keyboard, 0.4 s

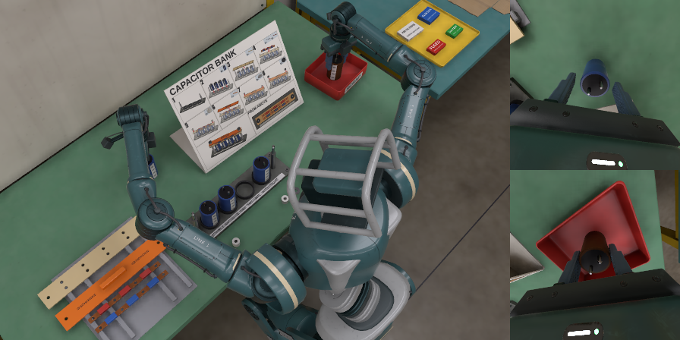R 254 1327 1237, 0 100 0, 86 0 51, 49. L -347 1316 844, 0 100 -1, -15 1 99, 68. Base. Camera 1394, -1 85 52, 100 1 0

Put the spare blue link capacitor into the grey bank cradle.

R> x10 L> f12 w1
